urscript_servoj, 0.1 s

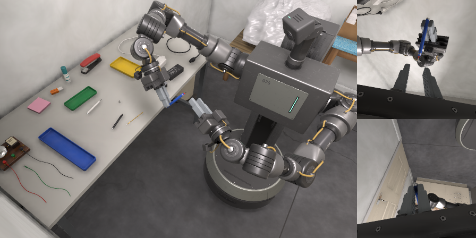R joints -34 121 60 98 -57 51 49, 506 -319 267, 21 66 -72, -93 -9 -35, 8. L joints 82 -10 -33 61 -65 31 23, 494 -209 329, -42 -90 11, 78 -30 55, 28. Torso joints 503. Camera 1033 42 969, -54 -32 -78, -55 84 4
servoj([-0.5871, 2.1180, 1.0443, 1.7095, -0.9990, 0.8915, 0.8508]) # right
rq_move(237) # right
servoj([1.4323, -0.1691, -0.5769, 1.0654, -1.1377, 0.5403, 0.4030]) # left
rq_move(189) # left
set_torso([0.503])

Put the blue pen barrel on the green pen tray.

servoj([-0.5865, 2.1171, 1.0438, 1.7097, -0.9996, 0.8916, 0.8498]) # right
rq_move(254) # right
servoj([1.4077, -0.0771, -0.5453, 1.1244, -1.1906, 0.5879, 0.4140]) # left
rq_move(187) # left
